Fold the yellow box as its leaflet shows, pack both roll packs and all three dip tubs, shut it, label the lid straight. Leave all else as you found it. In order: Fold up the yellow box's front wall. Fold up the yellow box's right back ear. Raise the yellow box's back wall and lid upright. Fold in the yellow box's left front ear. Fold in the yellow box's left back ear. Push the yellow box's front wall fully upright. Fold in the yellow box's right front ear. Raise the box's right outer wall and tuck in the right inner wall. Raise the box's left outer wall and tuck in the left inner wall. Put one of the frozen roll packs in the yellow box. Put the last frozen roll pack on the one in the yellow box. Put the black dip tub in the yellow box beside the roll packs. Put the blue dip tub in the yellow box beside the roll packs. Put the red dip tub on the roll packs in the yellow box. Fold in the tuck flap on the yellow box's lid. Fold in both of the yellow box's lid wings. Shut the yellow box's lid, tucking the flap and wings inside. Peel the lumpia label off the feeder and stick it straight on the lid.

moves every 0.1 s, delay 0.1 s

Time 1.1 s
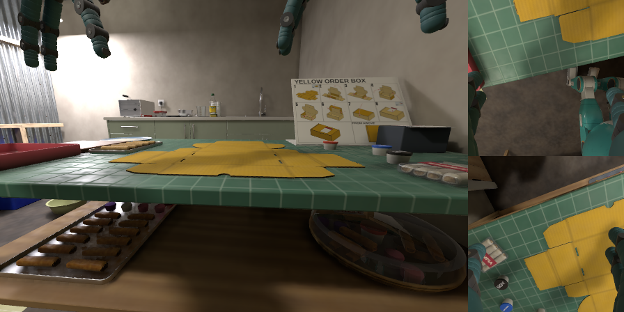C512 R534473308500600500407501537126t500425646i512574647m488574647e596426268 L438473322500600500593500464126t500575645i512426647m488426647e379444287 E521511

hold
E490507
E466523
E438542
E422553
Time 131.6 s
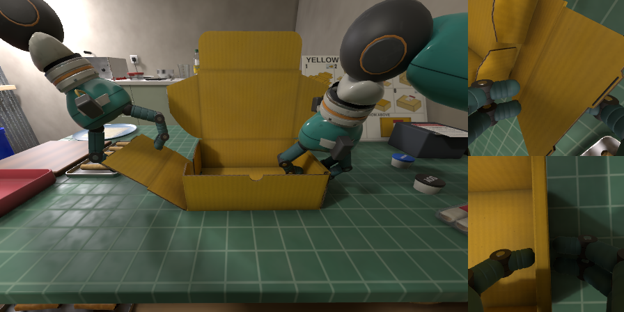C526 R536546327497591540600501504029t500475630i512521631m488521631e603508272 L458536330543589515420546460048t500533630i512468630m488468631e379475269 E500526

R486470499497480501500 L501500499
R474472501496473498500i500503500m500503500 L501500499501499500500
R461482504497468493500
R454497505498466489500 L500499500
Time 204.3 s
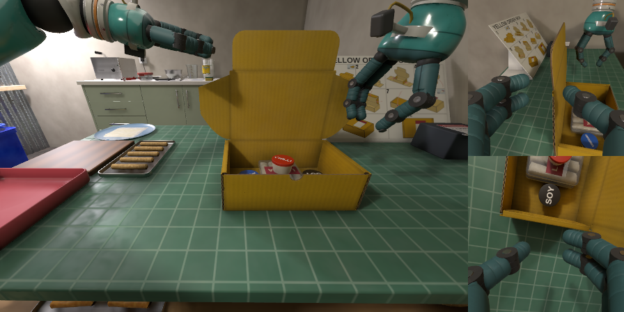C526 R565516326476597508475486596037t500473645i512527646m488527646e626464264 L487488348595520525523514404035t500527645i512475646m488474646e402510273 E500526

R542490513500506512500t500501500i500498500m500498500 L516500501
R523490529495515514500t500504500i500497500m500497500e499500502 L522501502
R505489542492522516500t500499500i500501500m500501500 L526500502
R495491541491522514500i500500501m500500501 L525500502
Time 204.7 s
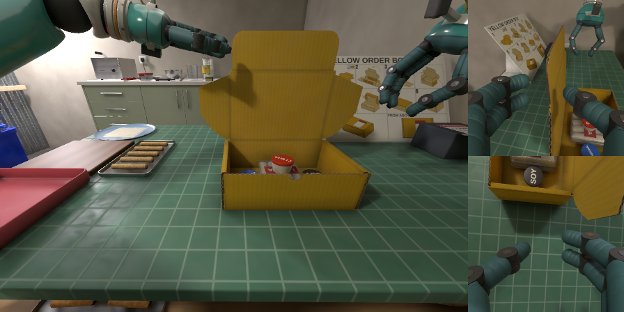C526 R576511338458590510498489599032t500476645i512524646m488524646e627464263 L496488349595520525522513403035t500527645i512475646m488474646e407510276 E500526

R495492533493519511500 L521499501
R497496517496511506500 L512500500
R499499505
hold
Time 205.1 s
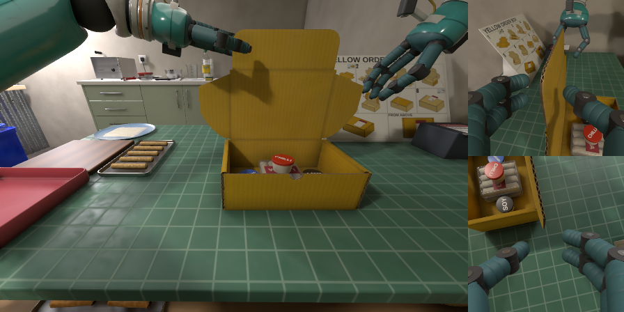C526 R574509347450586511517497599034t500474645i512525647m488525647e623467269 L502487349595520525522514403035t500527645i512475646m488474646e410510278 E500526

R500500500501500500500
hold
hold
hold
hold
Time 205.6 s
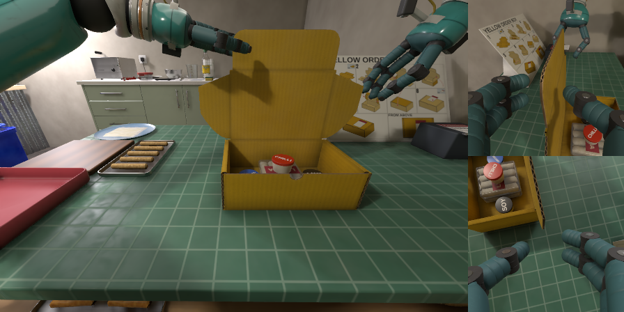C526 R574509347450586512517496598034t500474645i512525647m488525647e623467269 L502487349595520525522514403035t500527645i512475646m488474646e410510278 E500526

hold
L500499500
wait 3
Lt500496500i500504500m500505500
hold
Lt500496500i500504500
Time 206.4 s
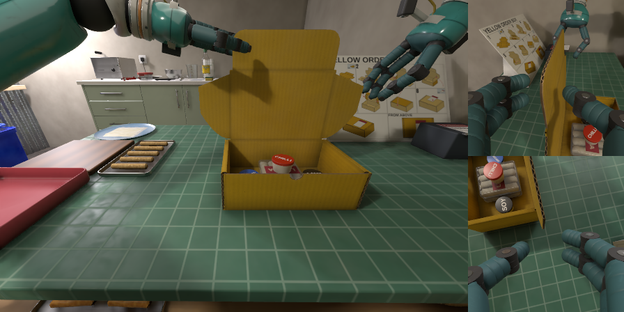C526 R574509347450586512517496598034t500474645i512525647m488525647e623467269 L502487349595520525522514403030t500524645i512477646m488477646e410510278 E500526

Lt500496500i500504500m500505500
Lt500496500i500504500m500505500
Lt500496500i500504500
Lt500496500i500504500m500505500
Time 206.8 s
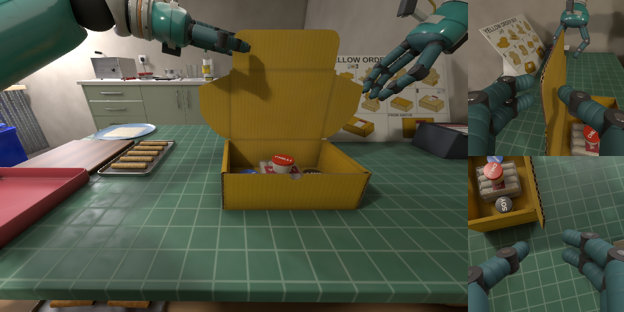C526 R574509347450586512517496598034t500474645i512525647m488525647e623467269 L502487349595520525522514403021t500520645i512481646m488482646e410510278 E500526

Lt500496500i500504500m500505500
Lt500496500i500504500
Lt500496500i500504500m500505500
Lt500496500i500504500m500505500
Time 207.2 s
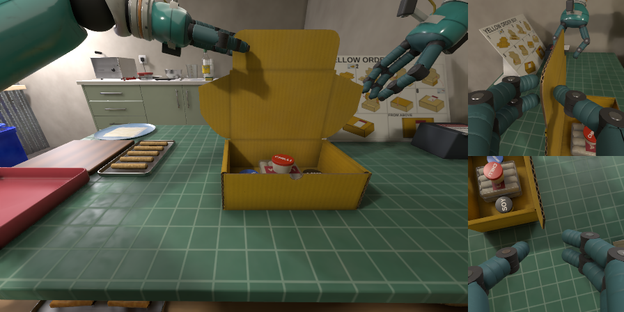C526 R574509347450586512517496598034t500474645i512525647m488525647e623467269 L502487349595520525522514403012t500515645i512486646m488487646e410510278 E500526

Lt500496500i500504500
Lt500499500i500501500m500502500
Lt500492496i500507497m500507497
Lt500498499i500501499m500502499
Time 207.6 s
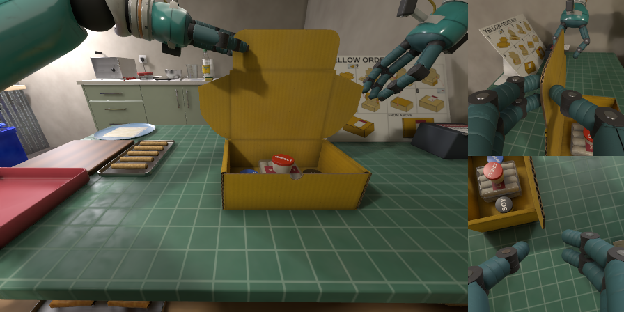C526 R574509347450586512517496598034t500474645i512525647m488525647e623467269 L502487349595520525522514403004t500511644i512489646m488491646e410510278 E500526

Lt500493497i500506498m500506498
Lt500489496i500508497m500508497
Lt500487494i500510496m500510496
L499501499505501501500t500489495m500509496
L499501497515503504500t500491496i500508497m500508497
L500502494525506506500t500492496m500506497
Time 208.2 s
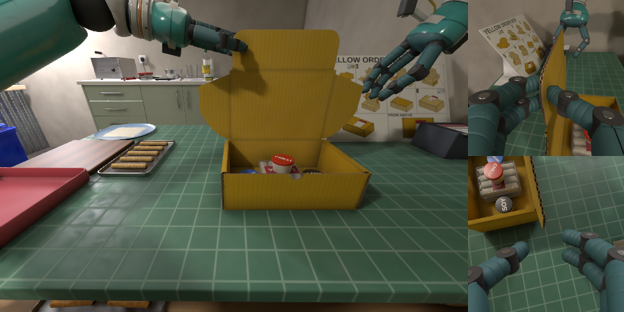C526 R574509347450586512517496598034t500474645i512525647m488525647e623467269 L502487349595520525521520404000t500508643i512491645m488494645e410510277 E500526

L500503491534508508500t500493497i500507497m500505498
L500506489540509510500t500494497i500507497m500503498
L500509489543509511500i500508497m500502499
L500512489544510512500t500494498m500501500
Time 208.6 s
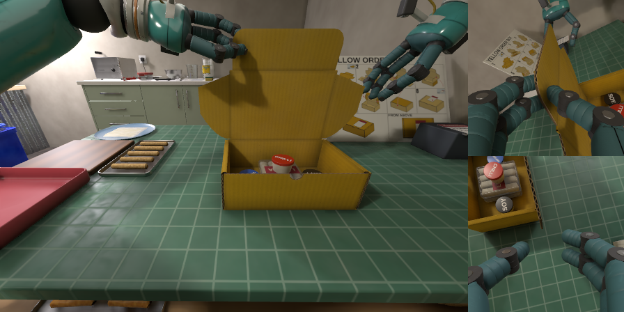C526 R574509347450586512517496598034t500474645i512525647m488525647e623467269 L502488344595519525505568427000t500509644i512486646m488496644e409513274 E500526

L501515489544510512500t500493497i500514495
L502518491544510512500t500492496i500519493
L502520494545510513500t500493497i500517494m500502499
L502520497544510513500t500495498i500517495
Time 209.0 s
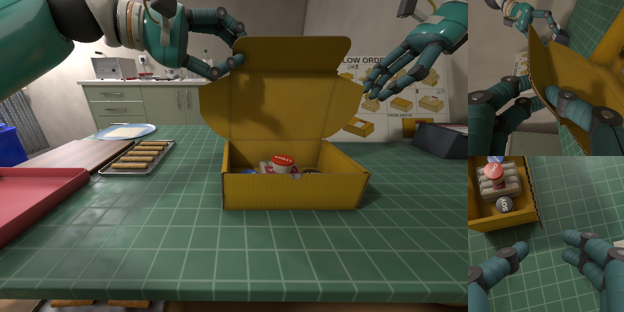C526 R574509347450586512517496598034t500474645i512525647m488525647e623467269 L502493340595519525484598486000t500507643i512485647m488495645e408518270 E500526

L501519500544510512500
L501517502542510511500t500497499i500507498m500501500
L501515503538509510500t500499500i500499500m500500501
Lt500501499i500497499m500498500
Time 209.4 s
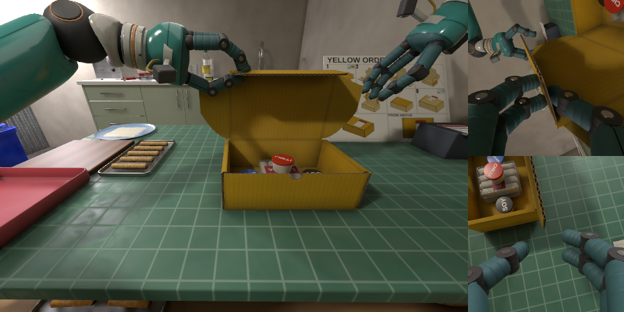C526 R574509347450586512517496598034t500474645i512525647m488525647e623467269 L502500340595520525470582549001t500509644i512486647m488495645e409521268 E500526

L502501500491498499500t500502499i500497499m500497500
L502496499473494494500t500504499i500497499m500496500
L501494498468493493500t500509501i500493500m500488501
L501493498467493492500t500511501i500490500m500485501
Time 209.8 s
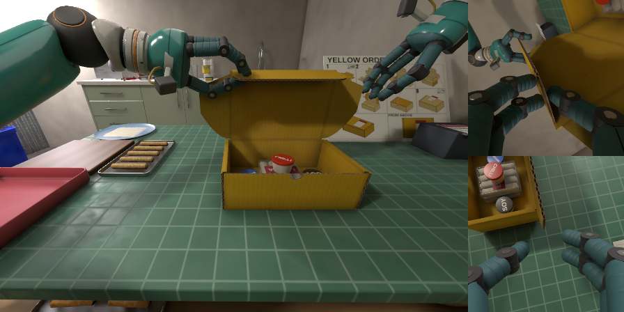C526 R574509347450586512517496598034t500474645i512525647m488525647e623467269 L502499340595520525472589536008t500511643i512481646m488490645e409520268 E500526

L502492499467493492500t500510502i500491500m500484501
L501491500468493492500i500494500m500493501
L500491501469493492500m500499501
L499491502468493492500i500501500m500502500
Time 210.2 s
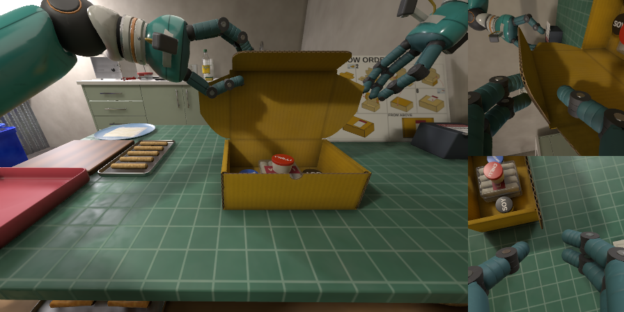C526 R574509347450586512517496598034t500474645i512525647m488525647e623467269 L502496339595520525483598487031t500522645i512471647m488476647e408518270 E500526

L499490503469493492500t500501500i500504500e496491506
L488492503475494494500i500507500e490492501
L468496502483496496500
L458498501491498498500
